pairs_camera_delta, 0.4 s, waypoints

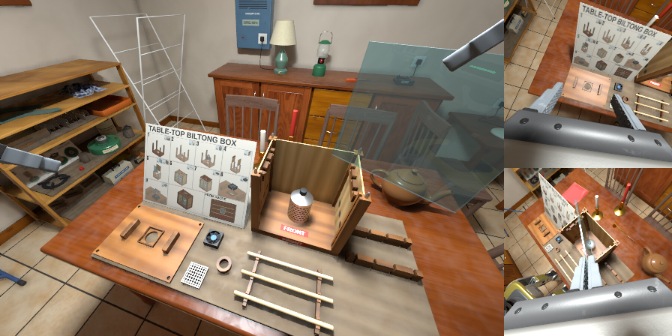R 283 -150 263, -39 35 85, 73 -44 52, 4. L -383 -12 325, 13 26 96, 98 14 -17, 90. Base. Camera 608, 0 -76 -65

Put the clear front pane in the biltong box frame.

R: position x=-140 y=-9 z=+28 rotation rx=+0.3 ry=-19.8 rz=-17.4 grip=-3 | L: position x=+0 y=+0 z=+0 | base forward=+0 left=+0 turn_left=+0.0
